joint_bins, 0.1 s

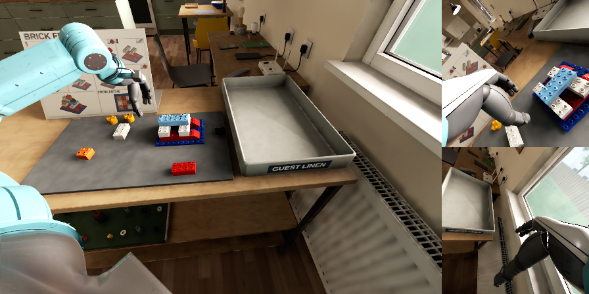R joints 145 34 -81 108 -84 100 -105, 465 -115 350, 0 0 -100, 100 0 0, 96, tips 15 -12 123, 21 106 124, 4 106 125. L joints -32 80 60 118 62 -80 50, 462 519 115, 0 0 -100, -85 -52 0, 55, tips 15 -12 124, 21 -82 125, 4 -82 125. Torso joints 173. Base. Camera 196 46 427, 58 40 -71, 56 -83 0

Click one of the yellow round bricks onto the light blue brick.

128 128 128 128 128 128 128 255 128 128 128 128 128 128 128 128 128 130 120 129 114 133 136 100 148 128 128 128 128 128 128 128 128 128 128 128 128 128
